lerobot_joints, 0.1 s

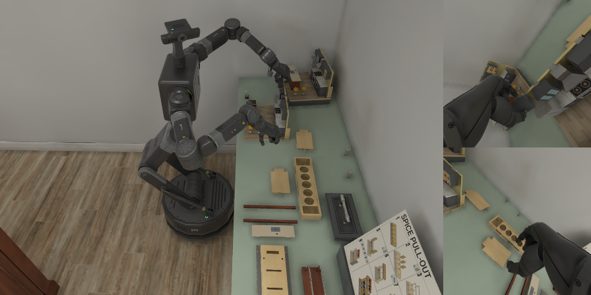R joints 84 78 -70 119 76 -71 32, 439 -330 1073, -1 0 -100, 99 17 -1, 30, tips 15 16 124, 15 77 125, 7 44 74, -10 40 66, -21 39 59. L joints 109 45 -112 101 61 -71 54, 548 263 1020, -2 32 -95, -100 4 4, 20, tips 15 -22 124, 14 -70 125, 7 -45 63, -10 -42 56, -22 -41 51. Torso joints 325. Base. Camera 305 -1452 2124, -6 72 -69, 100 5 -3
{"right_j1.pos": 84.3, "right_j2.pos": 78.2, "right_j3.pos": -69.9, "right_j4.pos": 118.5, "right_j5.pos": 76.4, "right_j6.pos": -70.7, "right_j7.pos": 32.3, "right_grip.pos": 31, "right_thumb_x.pos": 15.1, "right_thumb_y.pos": 15.7, "right_thumb_z.pos": 124.1, "right_index_x.pos": 15.1, "right_index_y.pos": 77.4, "right_index_z.pos": 125.3, "right_middle_x.pos": 6.5, "right_middle_y.pos": 43.8, "right_middle_z.pos": 73.8, "right_ring_x.pos": -9.5, "right_ring_y.pos": 39.8, "right_ring_z.pos": 65.6, "right_little_x.pos": -21.4, "right_little_y.pos": 38.8, "right_little_z.pos": 59.1, "left_j1.pos": 108.5, "left_j2.pos": 45.5, "left_j3.pos": -112.1, "left_j4.pos": 101.0, "left_j5.pos": 60.9, "left_j6.pos": -70.7, "left_j7.pos": 54.2, "left_grip.pos": 21, "left_thumb_x.pos": 14.9, "left_thumb_y.pos": -22.3, "left_thumb_z.pos": 124.3, "left_index_x.pos": 14.4, "left_index_y.pos": -69.5, "left_index_z.pos": 125.2, "left_middle_x.pos": 6.6, "left_middle_y.pos": -45.3, "left_middle_z.pos": 62.8, "left_ring_x.pos": -9.9, "left_ring_y.pos": -42.5, "left_ring_z.pos": 56.0, "left_little_x.pos": -21.9, "left_little_y.pos": -41.2, "left_little_z.pos": 50.8, "t1.pos": 324.8, "forward.pos": 0.0, "left.pos": 0.0, "turn_left.pos": 0.0}

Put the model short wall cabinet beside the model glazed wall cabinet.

{"right_j1.pos": 84.3, "right_j2.pos": 78.2, "right_j3.pos": -69.9, "right_j4.pos": 118.5, "right_j5.pos": 76.4, "right_j6.pos": -70.7, "right_j7.pos": 32.3, "right_grip.pos": 31, "right_thumb_x.pos": 15.2, "right_thumb_y.pos": 15.4, "right_thumb_z.pos": 124.1, "right_index_x.pos": 15.1, "right_index_y.pos": 77.3, "right_index_z.pos": 125.2, "right_middle_x.pos": 6.5, "right_middle_y.pos": 43.6, "right_middle_z.pos": 73.4, "right_ring_x.pos": -9.5, "right_ring_y.pos": 39.9, "right_ring_z.pos": 65.1, "right_little_x.pos": -21.0, "right_little_y.pos": 38.8, "right_little_z.pos": 58.5, "left_j1.pos": 108.3, "left_j2.pos": 45.4, "left_j3.pos": -112.1, "left_j4.pos": 100.7, "left_j5.pos": 60.7, "left_j6.pos": -70.4, "left_j7.pos": 54.2, "left_grip.pos": 5, "left_thumb_x.pos": 16.2, "left_thumb_y.pos": -40.2, "left_thumb_z.pos": 120.2, "left_index_x.pos": 17.2, "left_index_y.pos": -53.0, "left_index_z.pos": 120.4, "left_middle_x.pos": 6.6, "left_middle_y.pos": -44.6, "left_middle_z.pos": 62.4, "left_ring_x.pos": -10.0, "left_ring_y.pos": -41.9, "left_ring_z.pos": 56.7, "left_little_x.pos": -21.5, "left_little_y.pos": -41.2, "left_little_z.pos": 50.8, "t1.pos": 324.8, "forward.pos": 0.1, "left.pos": -0.1, "turn_left.pos": 0.0}
